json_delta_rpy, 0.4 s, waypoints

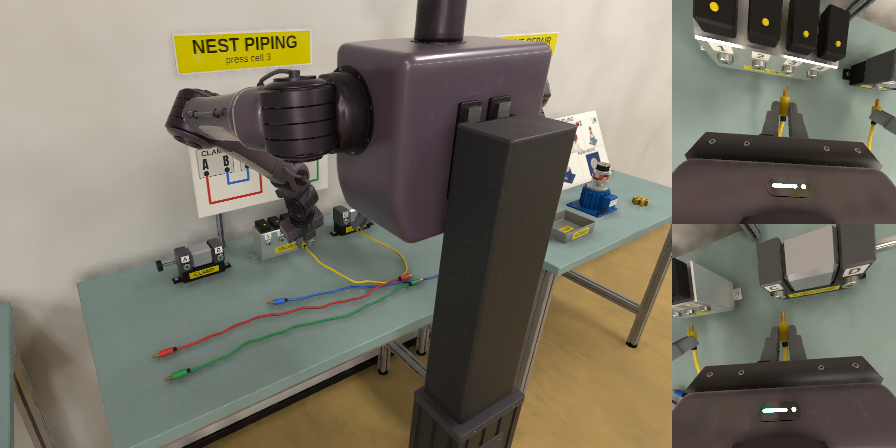R 529 -209 65, 46 22 -86, -1 -97 -26, 12. L 528 -16 65, 45 -23 -86, 0 -97 26, 12. Base. Camera -472 514 702, 75 -48 -46, -54 -84 1

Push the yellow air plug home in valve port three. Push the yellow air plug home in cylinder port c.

{"right": {"position": {"x": 1.1, "y": -0.7, "z": -0.1}, "grip": 0.00}, "left": {"position": {"x": 0.5, "y": -0.1, "z": -0.7}, "grip": 0.00}, "base": {"forward": 0.1, "left": 0.0, "turn_left": 0.0}}
